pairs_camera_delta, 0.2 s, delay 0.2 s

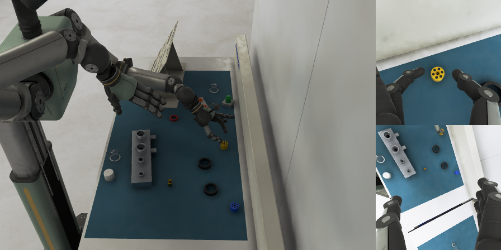R -147 -47 1152, 38 53 76, 90 -5 -43, 126, tips 0 -75 145, 23 74 147, 0 74 147, -23 74 147. L 146 42 1657, 68 71 21, -43 60 -67, 47, tips 0 33 145, 23 -103 129, 0 -32 147, -23 -103 129. Base. Camera 2095, -1 -75 -66

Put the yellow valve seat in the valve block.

R: position x=+0 y=+0 z=+0 | L: position x=+2 y=+5 z=+3 rotation rx=+0.3 ry=+0.0 rz=-0.4 grip=+1 thumb thumb_x=+0 thumb_y=+0 thumb_z=+0 index index_x=+0 index_y=+0 index_z=+0 middle middle_x=+0 middle_y=+0 middle_z=+0 ring ring_x=+0 ring_y=+0 ring_z=+0 | base forward=+0 left=+0 turn_left=+0.0
